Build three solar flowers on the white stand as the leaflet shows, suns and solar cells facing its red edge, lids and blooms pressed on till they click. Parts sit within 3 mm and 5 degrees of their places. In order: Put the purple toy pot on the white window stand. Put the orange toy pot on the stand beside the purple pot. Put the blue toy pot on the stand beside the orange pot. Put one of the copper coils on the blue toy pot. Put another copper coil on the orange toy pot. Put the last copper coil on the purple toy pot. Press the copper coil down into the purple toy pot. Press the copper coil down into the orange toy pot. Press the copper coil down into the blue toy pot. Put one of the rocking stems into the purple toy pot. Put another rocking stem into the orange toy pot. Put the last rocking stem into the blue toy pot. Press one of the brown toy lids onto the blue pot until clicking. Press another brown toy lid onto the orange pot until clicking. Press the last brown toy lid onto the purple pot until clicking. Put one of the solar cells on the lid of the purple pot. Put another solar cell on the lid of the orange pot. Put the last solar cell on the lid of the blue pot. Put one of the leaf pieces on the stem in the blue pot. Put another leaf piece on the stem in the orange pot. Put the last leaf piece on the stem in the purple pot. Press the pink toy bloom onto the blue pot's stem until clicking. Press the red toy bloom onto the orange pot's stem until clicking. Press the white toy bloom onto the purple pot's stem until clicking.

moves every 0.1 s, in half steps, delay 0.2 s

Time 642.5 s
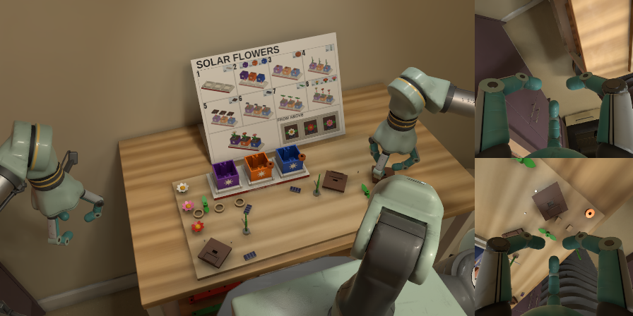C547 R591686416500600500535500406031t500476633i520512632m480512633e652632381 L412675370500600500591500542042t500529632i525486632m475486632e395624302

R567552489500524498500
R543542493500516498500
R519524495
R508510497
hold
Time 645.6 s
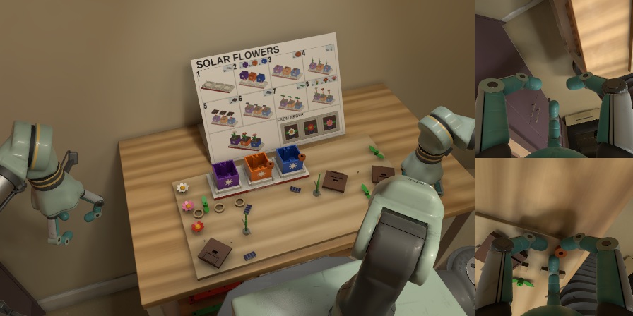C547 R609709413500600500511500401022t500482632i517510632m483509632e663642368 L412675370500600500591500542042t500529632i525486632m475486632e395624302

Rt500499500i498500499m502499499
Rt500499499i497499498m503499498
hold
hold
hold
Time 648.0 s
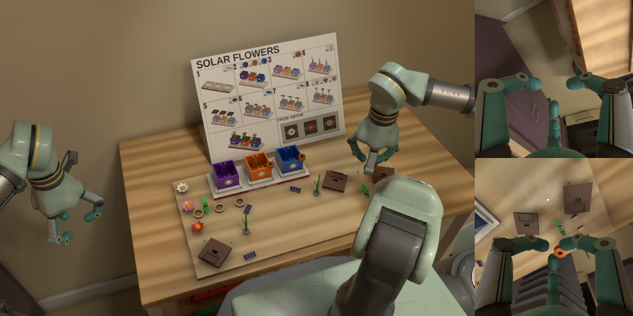C547 R575683418500600500571500430020t500483632i516508632m484508632e640627391 L412675370500600500591500542042t500529632i525486632m475486632e395624302

R367502516500424502500
R369506514500424502500
R370510514500424502500
R369512514500422502500
R371514516500422502500
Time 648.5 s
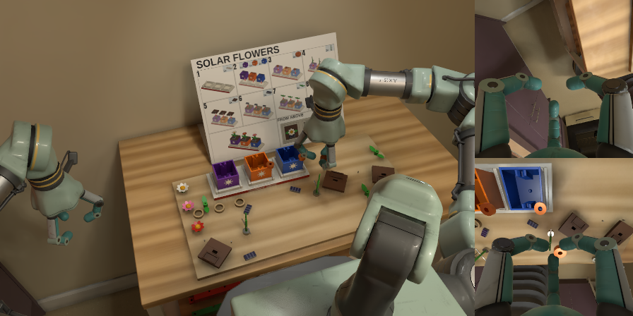C547 R543683423501600500599499487020t500483632i516508632m484508632e608623404 L412675370500600500591500542042t500529632i525486632m475486632e395624301

R369516516500422502500
R371520516500424502500
R371520516500424502500
R377522515500426502500
R385520513500430502500
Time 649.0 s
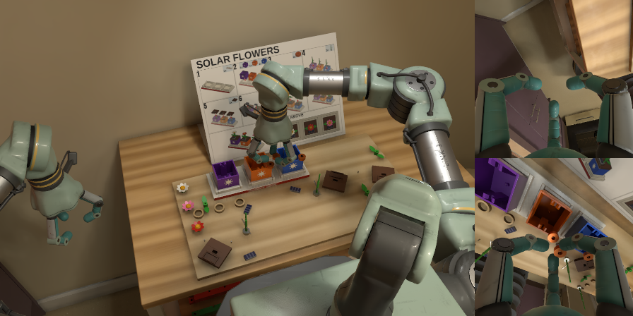C547 R517686427501600499592500539020t500483632i516508632m484508632e584623407 L412675370500600500591500542042t500529632i525486632m475486632e395624301

R408518509502444502500
R436512507502460502500
R468504503502478502500
hold
hold
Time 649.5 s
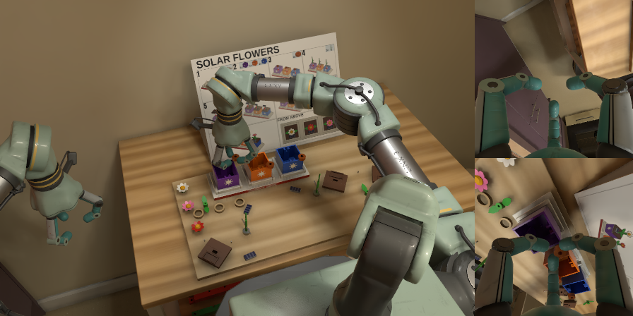C547 R492691430501600500563500578020t500483632i516508632m484508632e557627403 L412675370500600500591500542042t500529632i525486632m475486632e395624301

hold
R504498497500500500500
hold
hold
hold
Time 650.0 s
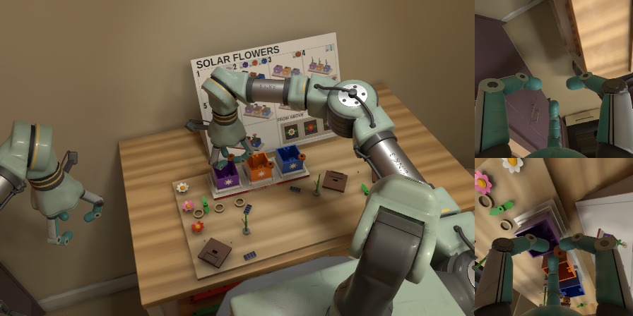C547 R492691430501600500561500579020t500483632i516508632m484508632e556627402 L412675370500600500591500542042t500529632i525486632m475486632e395624302

hold
hold
hold
R506498499
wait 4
R504496497
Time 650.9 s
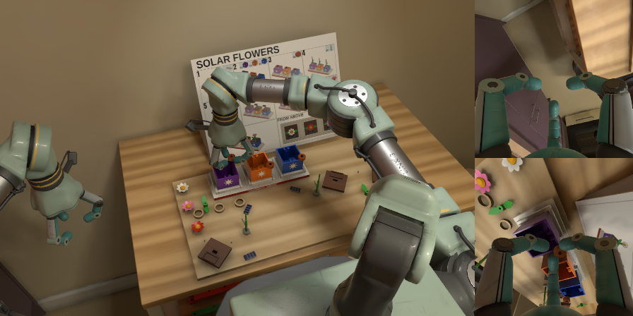C547 R492692430501600500561500579020t500483632i516508632m484508632e557627403 L412675370500600500591500542042t500529632i525486632m475486632e395624301

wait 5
R504498497
hold
hold
R501500496502500502500
R501502494
R501504494503500504500
R501504496
hold
Ri498500499m502500499
